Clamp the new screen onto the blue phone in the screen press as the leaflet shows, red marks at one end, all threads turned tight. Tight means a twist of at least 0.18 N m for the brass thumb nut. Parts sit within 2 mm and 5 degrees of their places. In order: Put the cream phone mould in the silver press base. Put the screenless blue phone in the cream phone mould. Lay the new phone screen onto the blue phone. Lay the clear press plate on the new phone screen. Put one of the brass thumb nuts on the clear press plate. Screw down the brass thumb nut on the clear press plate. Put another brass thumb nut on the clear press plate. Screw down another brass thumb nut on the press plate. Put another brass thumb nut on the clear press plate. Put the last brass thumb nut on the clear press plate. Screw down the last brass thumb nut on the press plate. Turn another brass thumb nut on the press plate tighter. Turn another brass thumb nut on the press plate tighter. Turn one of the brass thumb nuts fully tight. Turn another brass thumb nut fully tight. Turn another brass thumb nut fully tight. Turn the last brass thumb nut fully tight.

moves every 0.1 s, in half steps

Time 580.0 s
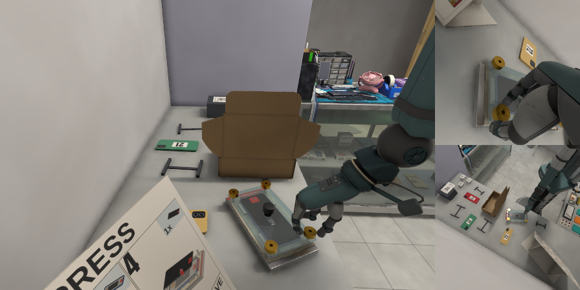C528 R549597343500600500401500515015t514525624i517568625m507544570e597458339

Rt485505500i514495500
Rt485508500i513493500
Rt493509500i506491500
Rt504512499i498488498
Rt512515498i492484495
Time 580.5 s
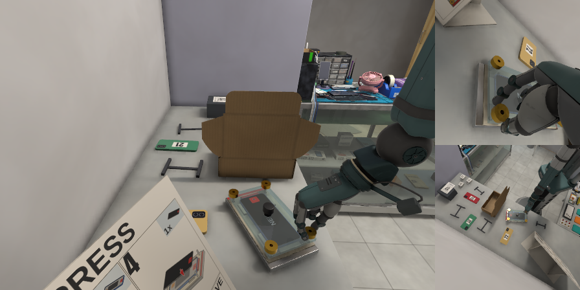C528 R549597343500600500401500516001t500535624i530558625m507544570e597458340

Rt515510499
Ri493489496
Rt513508498i493489495
Rt514509497
Rt515510496i493488494
Rt516511496i493488494
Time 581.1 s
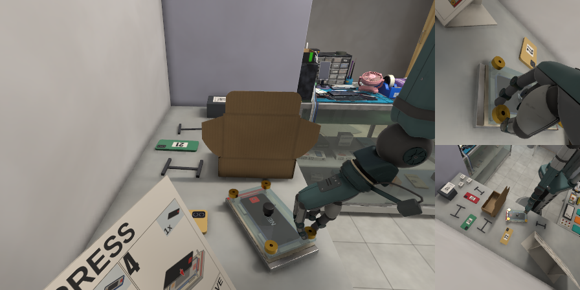C528 R549597343500600500401500515001t502535623i525559625m507544570e596458339

Rt517512496
Rt518513496i495486495
hold
Rt513512496i499486495
Rt513506499i500492497
